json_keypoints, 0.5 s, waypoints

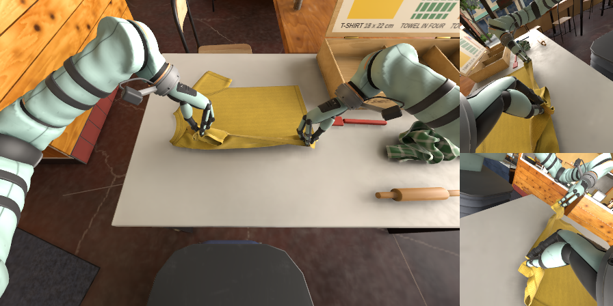R 461 -213 818, -30 0 -96, 2 100 -1, 0, tips 13 33 106, 19 45 106, 4 46 106. L 459 72 865, -33 0 -94, -17 98 6, 0, tips 9 -35 104, 18 -43 106, 3 -47 105. Base. Head 0 46. Camera 218 -1 1211, 46 0 -89, 0 -100 0
{"right": {"points": [496.2, -212.4, 932.4, 460.6, -222.8, 817.8, 460.9, -202.8, 817.6], "thumb": [12.6, 33.0, 106.0], "index": [18.6, 44.8, 106.3], "middle": [3.9, 46.0, 106.3]}, "left": {"points": [499.0, 71.7, 978.7, 457.6, 82.0, 866.1, 460.9, 62.3, 864.8], "thumb": [9.3, -35.3, 104.3], "index": [17.7, -42.7, 105.7], "middle": [2.8, -46.9, 105.1]}, "base": [0.0, 0.0, 0.000], "head": [-0.001, 0.800]}

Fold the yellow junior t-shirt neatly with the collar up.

{"right": {"points": [469.6, -213.1, 932.0, 445.1, -223.5, 814.6, 445.5, -203.5, 814.4], "thumb": [16.5, 68.0, 88.1], "index": [15.4, 22.1, 94.1], "middle": [4.2, 33.3, 99.5]}, "left": {"points": [445.3, 70.8, 977.6, 420.1, 80.6, 860.2, 423.2, 60.8, 859.6], "thumb": [16.9, -64.9, 88.7], "index": [15.7, -21.9, 95.1], "middle": [4.5, -37.0, 100.3]}, "base": [0.0, 0.5, 0.000]}
